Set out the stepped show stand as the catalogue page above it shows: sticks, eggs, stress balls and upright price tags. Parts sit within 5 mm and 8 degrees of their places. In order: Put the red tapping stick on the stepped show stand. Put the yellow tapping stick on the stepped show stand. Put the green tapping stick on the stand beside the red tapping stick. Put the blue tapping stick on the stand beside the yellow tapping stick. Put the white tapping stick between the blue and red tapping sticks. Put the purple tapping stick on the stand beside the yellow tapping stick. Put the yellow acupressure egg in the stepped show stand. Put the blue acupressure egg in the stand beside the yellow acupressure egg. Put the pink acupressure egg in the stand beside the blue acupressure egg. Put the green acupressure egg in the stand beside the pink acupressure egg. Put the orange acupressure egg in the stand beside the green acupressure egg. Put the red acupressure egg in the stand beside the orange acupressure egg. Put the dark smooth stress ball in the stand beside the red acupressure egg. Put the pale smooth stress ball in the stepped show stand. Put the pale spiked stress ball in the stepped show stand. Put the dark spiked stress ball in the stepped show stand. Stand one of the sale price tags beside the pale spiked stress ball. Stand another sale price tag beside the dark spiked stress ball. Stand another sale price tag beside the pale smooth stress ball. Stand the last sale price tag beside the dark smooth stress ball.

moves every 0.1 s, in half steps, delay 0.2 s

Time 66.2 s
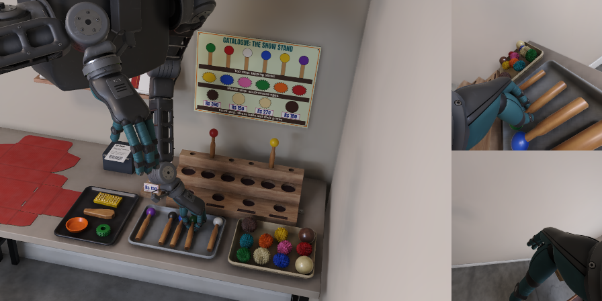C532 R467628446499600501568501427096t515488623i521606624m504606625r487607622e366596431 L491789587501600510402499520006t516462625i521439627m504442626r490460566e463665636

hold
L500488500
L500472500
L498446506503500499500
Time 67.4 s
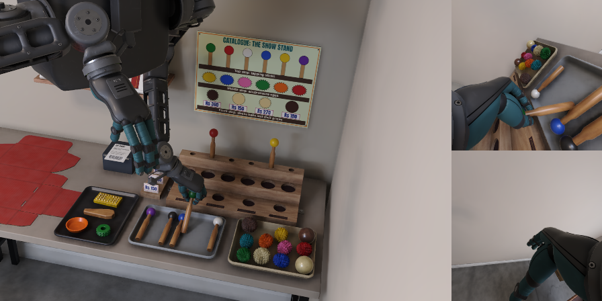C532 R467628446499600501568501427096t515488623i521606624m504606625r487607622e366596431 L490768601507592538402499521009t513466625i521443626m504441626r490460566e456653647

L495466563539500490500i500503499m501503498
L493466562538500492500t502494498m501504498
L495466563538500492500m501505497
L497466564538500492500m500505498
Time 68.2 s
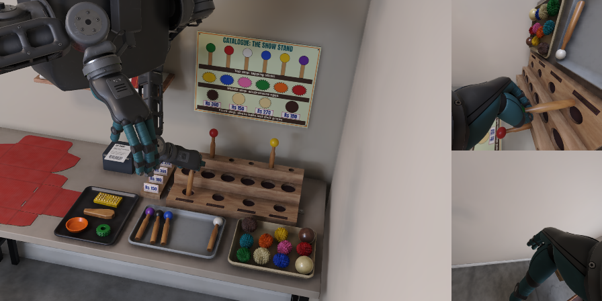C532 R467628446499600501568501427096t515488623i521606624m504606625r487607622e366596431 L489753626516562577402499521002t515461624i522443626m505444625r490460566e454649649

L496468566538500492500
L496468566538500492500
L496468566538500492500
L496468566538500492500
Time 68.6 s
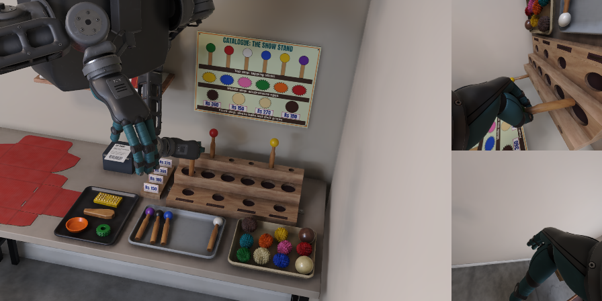C532 R467628446499600500568501427096t515488623i521606624m504606625r487607622e367596431 L488745640519538590402499521002t516461624i522443626m504444625r490460566e454649649

L496468566538500492500
L496476561536500491500t498503501m499498500
L497488553531500494500t497507502m499497501
L499506534521498496500t496509502i500501500
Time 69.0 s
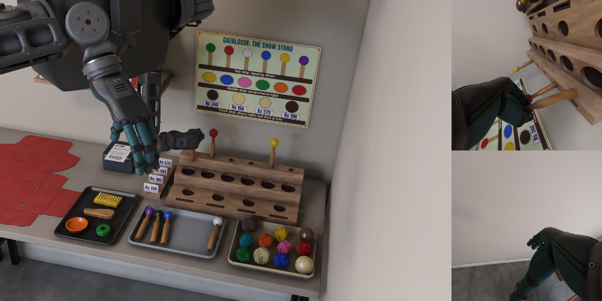C532 R467628446499600501568501427096t515488623i521606624m504606625r487607622e367596431 L488737655521509597402499521000t517459623i521445625m504444625r490460566e453649649

L500516520512498498500t497507502
L500516506t500499500m500501500
Lt501495499
hold
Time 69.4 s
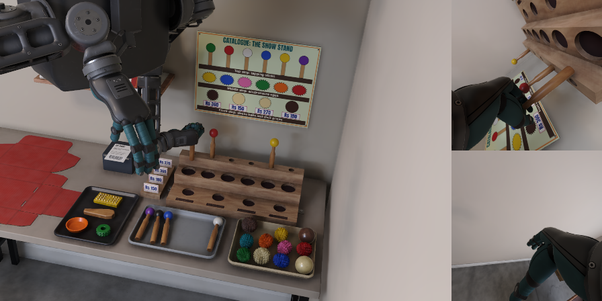C532 R467628446499600500568501427096t515488623i521606624m504606625r487607622e367596431 L487737661521495598402499521009t513468626i521446625m504441626r490460566e454652647

Lt502494498
Lt502494498
Lt502494498
Lt501495498
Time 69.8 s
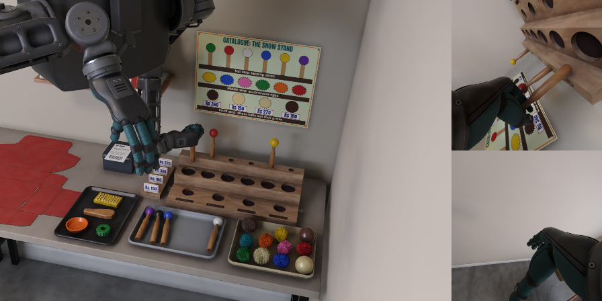C532 R467628446499600500568501427096t515488623i521606624m504606625r487607622e367596431 L487738662521495598402499521004t514463625i522446626m504442626r490460566e454652646

Lt500497499
Lt499499500i500502499
L500496500
L501490498
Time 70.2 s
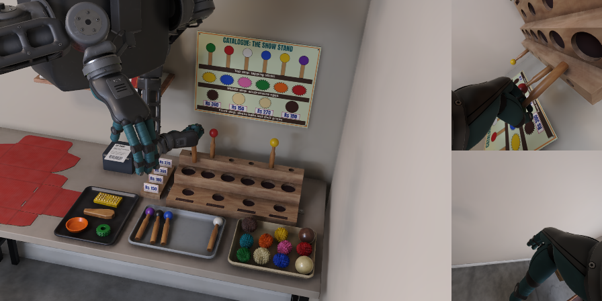C532 R467628446499600500568501427096t515488623i521606624m504606625r487607622e367596431 L487738662521495598402499521001t516460623i522445626m504442626r490460566e454652646

L500482500
L502476501e504482517
L501476509
L499484519
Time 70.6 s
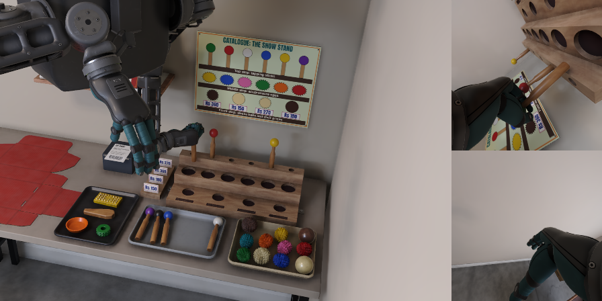C532 R467628446499600500568501427096t515488623i521606624m504606625r487607622e367596431 L487736661521495598402499521002t515461624i522446625m504442626r490460566e453651647

L496494524
L495500526
L498502525
L497502523
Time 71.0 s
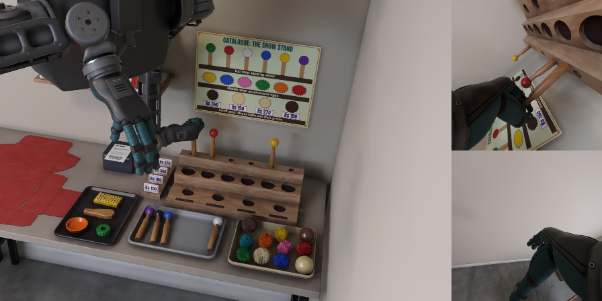C532 R467628446499600501568501427096t515488623i521606624m504606625r487607622e367596431 L487732664521495598402499521002t515461624i522446625m504442626r490460566e454648650

L497500516
L499500508
hold
hold
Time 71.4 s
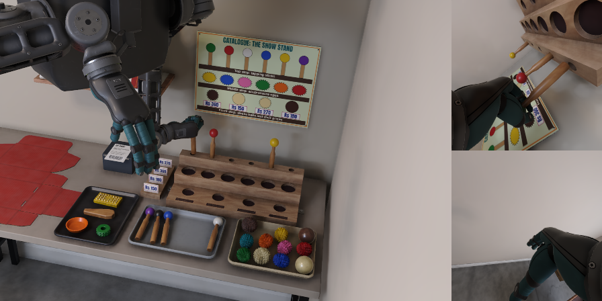C532 R467628446499600501568501427096t515488623i521606624m504606625r487607622e366596431 L486733669521495598402499521002t515461624i522446625m504442626r490460566e454647651

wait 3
L498502504
L498502506
L497504507
L495506507
L495508507
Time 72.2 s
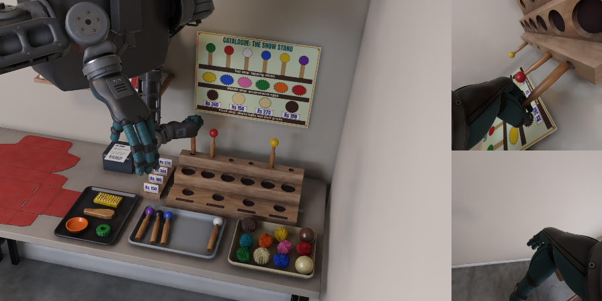C532 R467628446499600501568501427096t515488623i521606624m504606625r487607622e367596431 L486733670521495598402499521002t515461624i522446625m504442626r490460566e454647651

L498510504
L500510500
L501508498
hold
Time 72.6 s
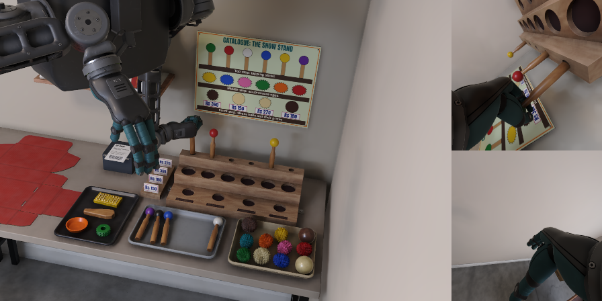C532 R467628446499600501568501427096t515488623i521606624m504606625r487607622e367596431 L485735671521495598402499521002t515461624i522446625m504442626r490460566e454648650

hold
hold
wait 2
L503506493
L508510486
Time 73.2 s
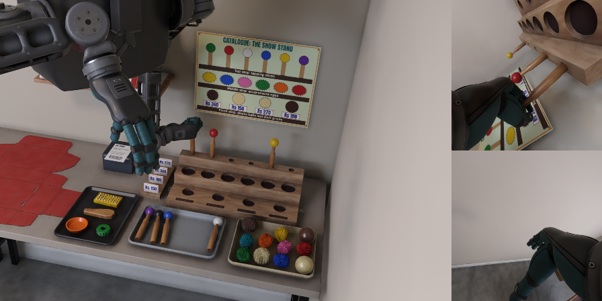C532 R467628446499600500568501427096t515488623i521606624m504606625r487607622e367596431 L485735671521495598402499521002t515461624i522446625m504442626r490460566e454649649

L511518479
L510522481
L507524488t499503501
L502520494t499504501
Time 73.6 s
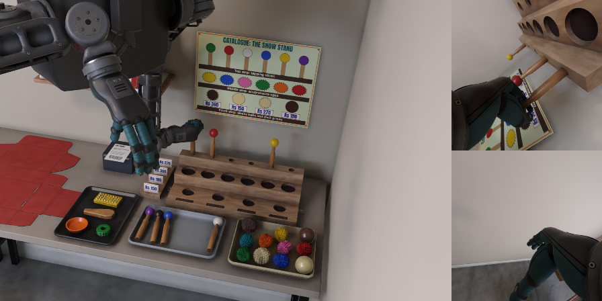C532 R467628446499600500568501427096t515488623i521606624m504606625r487607622e367596431 L487737669521495598402499521001t515461624i522446625m504442626r490460566e454651648

L500512500t499505501m501501499
Lt499501501
Lt500499500
L500500500t500497499
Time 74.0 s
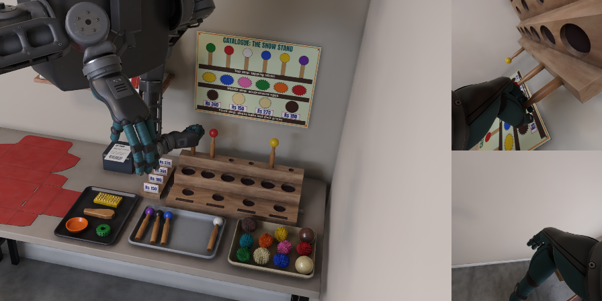C532 R467628446499600500568501427096t515488623i521606624m504606625r487607622e367596431 L488741667521495598402499521005t515464625i522446625m504443625r490460566e455654645

Lt501496498
Lt500506500i499497500m500497500
Lt500509501
Lt500511501i499497500m500497499
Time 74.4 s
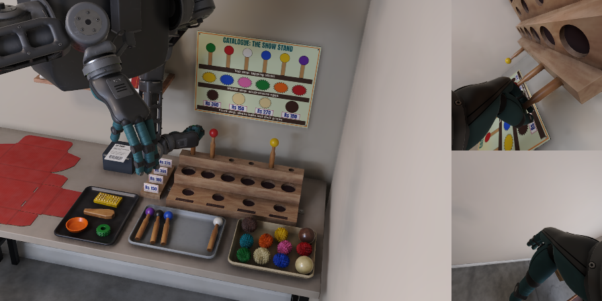C532 R467628446499600500568501427096t515488623i521606624m504606625r487607622e367596431 L488741667521495598402499521003t515463624i522447625m505443625r490460566e455654645

Lt499510500i500497500m500497499
Lt498509500i500497500m500497500
Lt498508499i500497500m500496500
Lt499504499i500497500m500496500
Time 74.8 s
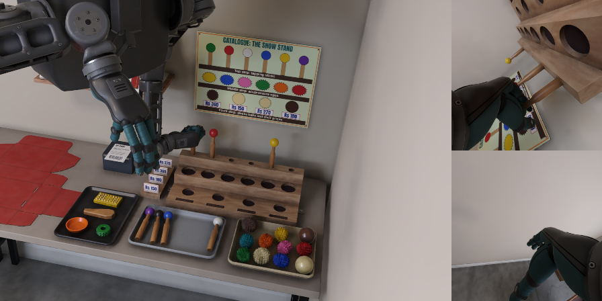C532 R467628446499600500568501427096t515488623i521606624m504606625r487607622e367596431 L488741667521495598402499521020t514475625i521442625m504439624r490460566e455654645

Li500497500m500496500
Lt500499500i500497500m500495501
Li500497500m500495501
Li500497500m500495501
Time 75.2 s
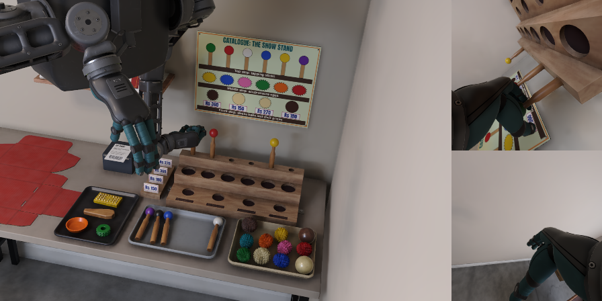C532 R467628446499600501568501427096t515488623i521606624m504606625r487607622e367596431 L488741667521495598402499521029t513481624i521439625m504434624r490460566e455654645

Li500496500m500495501
Li500496500
Li500495501
Li500495501
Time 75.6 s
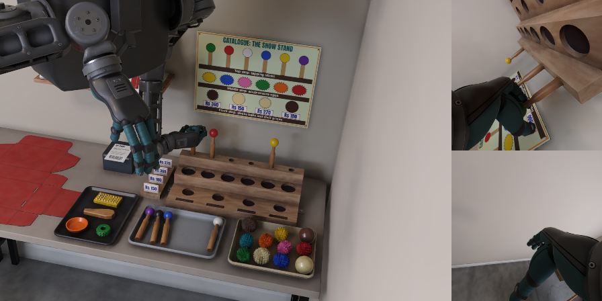C532 R467628446499600500568501427096t515488623i521606624m504606625r487607622e367596431 L488741667521495598402499521034t513480624i521434625m504427626r490460566e455654645

Li500495501
Li500496500
hold
hold
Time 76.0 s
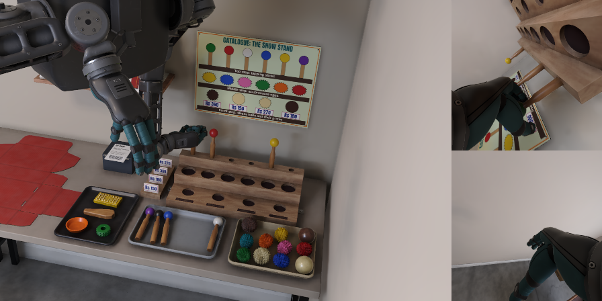C532 R467628446499600501568501427096t515488623i521606624m504606625r487607622e367596431 L488741667521495598402499521037t513480624i521428626m504426626r490460566e455654645

hold
hold
hold
hold
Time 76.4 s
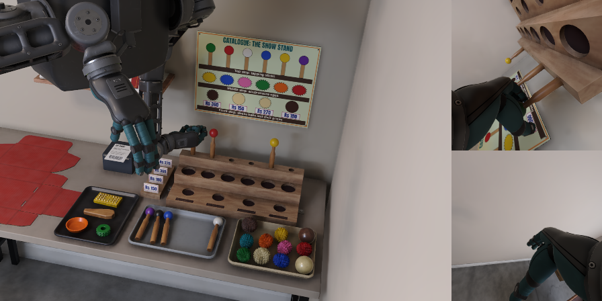C532 R467628446499600500568501427096t515488623i521606624m504606625r487607622e367596431 L488741667521495598402499521038t513480624i521427626m504426626r490460566e455654645

hold
hold
hold
hold
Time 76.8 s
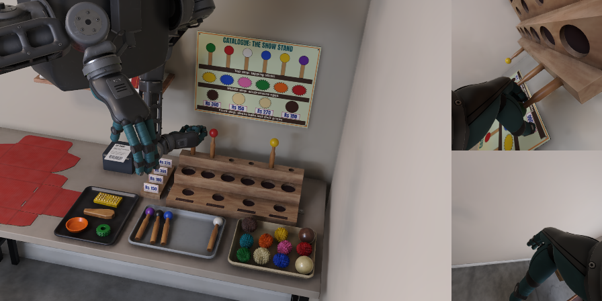C532 R467628446499600500568501427096t515488623i521606624m504606625r487607622e367596431 L488741667521495598402499521038t513480624i521427626m504426626r490460566e455654645

Lt502501500i503500500m502500500
hold
hold
Lt501500500
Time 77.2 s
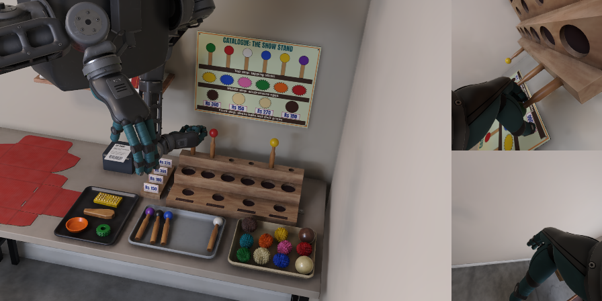C532 R467628446499600501568501427096t515488623i521606624m504606625r487607622e367596431 L488741667521495598402499521038t513480624i522427626m505426626r490460566e455654645

L501500498
L498500488
L494500474
L489500450e497510486
L486500431e495516481
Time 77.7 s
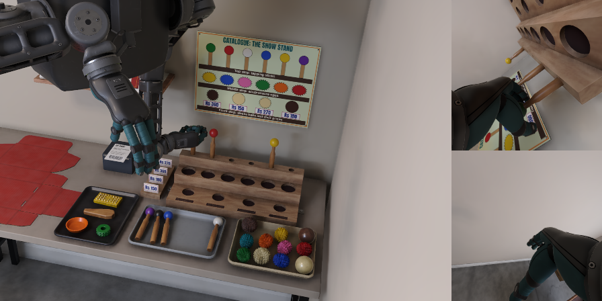C532 R467628446499600501568501427096t515488623i521606624m504606625r487607622e367596431 L487741665521495598402499521039t515481624i524427626m506426626r490460566e455655644

L486498420
L485496422
L487494443
L493496465
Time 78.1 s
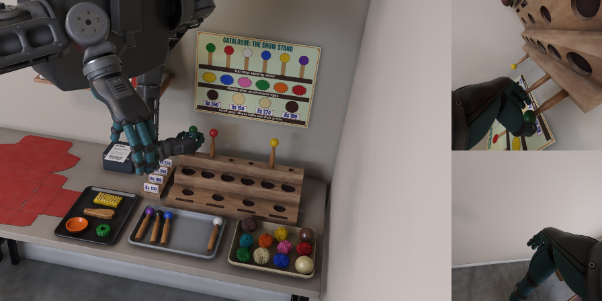C532 R467628446499600500568501427096t515488623i521606624m504606625r487607622e367596431 L484741652521495598402499521039t515481624i524427626m506426626r490460566e453658640

L497498486
hold
L500500500
hold
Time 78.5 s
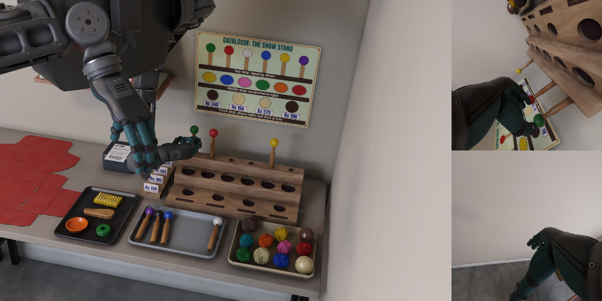C532 R467628446499600500568501427096t515488623i521606624m504606625r487607622e367596431 L483741645521495598402499521039t515481624i524427626m506426626r490460566e452659638

hold
hold
hold
L500500500t500498500i500502500m500502500
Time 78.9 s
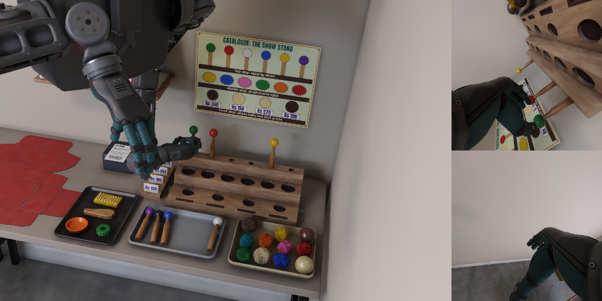C532 R467628446499600500568501427096t515488623i521606624m504606625r487607622e367596431 L483741645521495598402499521039t515481624i524427626m506426626r490460566e452659638

L500502494496500500500t500494500i500506500m500506500
L497504486490498502500
L495510472481496503500t500495500i500504500m500504500
L493514460474496506500t500497499i500503499m500503499
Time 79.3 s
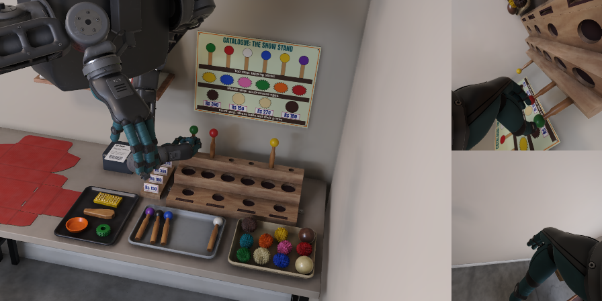C532 R467628446499600501568501427096t515488623i521606624m504606625r487607622e367596431 L483741644521497598402499521032t515477625i524430626m506430626r490460566e451658638

L494518452467494506500t501492498i499505499m500505498r500500498
L494518448463494506500t500499500i500501500m500501500r500500501
L493520445460494507500i500499501m500499501r500500501
L491520444462494508500m500498501r500500501e497492507
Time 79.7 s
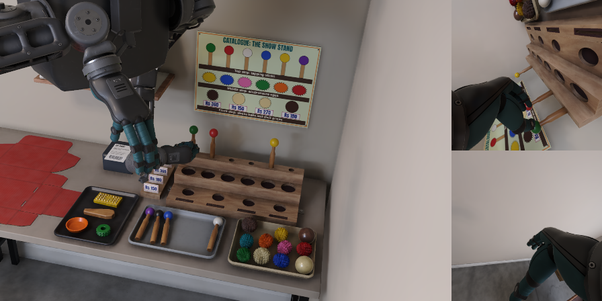C532 R467628446499600501568501427096t515488623i521606624m504606625r487607622e367596431 L482744638517513598402499518022t515472624i524435625m506435625r490460566e450657638

L490520446462494508500i500499500e507496509
L493520445460494507500e526502515
L492520447460494507500e541506522
L494522448462494508500e548510520
